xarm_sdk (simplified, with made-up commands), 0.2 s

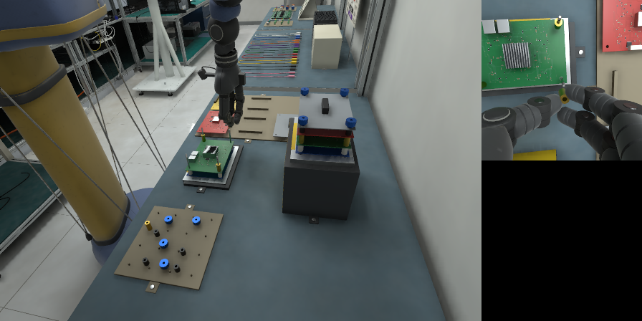R 583 -310 132, -1 9 -100, 41 91 7, 0, tips 0 -11 176, 15 14 178, -15 5 176. Base. Camera 571 -1029 538, 3 78 -62, 99 -10 -7
arm.set_servo_cartesian([583.4, -309.6, 132.0, 175.7, -2.7, 155.6])
arm.set_gripper_position(0)
arm.move_thumb(0.0, -10.8, 176.0)
arm.move_index(15.2, 13.6, 178.5)
arm.move_middle(-15.2, 5.3, 175.6)
base.move(0.0, 0.0, 0.0)

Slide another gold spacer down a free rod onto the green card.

arm.set_servo_cartesian([584.1, -306.1, 131.7, 175.4, -2.8, 155.6])
arm.move_thumb(0.0, -5.0, 173.6)
arm.move_index(15.2, 3.9, 174.7)
arm.move_middle(-15.2, 4.6, 175.9)
base.move(0.1, 0.0, 0.0)
